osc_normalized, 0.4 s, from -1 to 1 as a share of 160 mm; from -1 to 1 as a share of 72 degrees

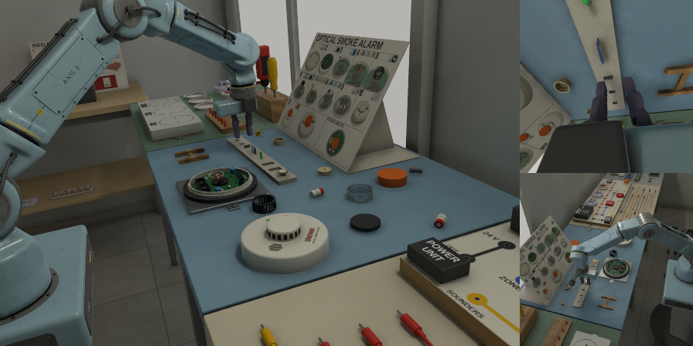R 604 318 61, -1 0 -100, -100 -4 1, 23. Base. Camera 301 -716 384, 28 88 -38, 94 -34 -9

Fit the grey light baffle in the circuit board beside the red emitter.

[0.041, 0.066, -0.094, 0.000, 0.000, 0.000, 0.37, 0.000, 0.000, 0.000]
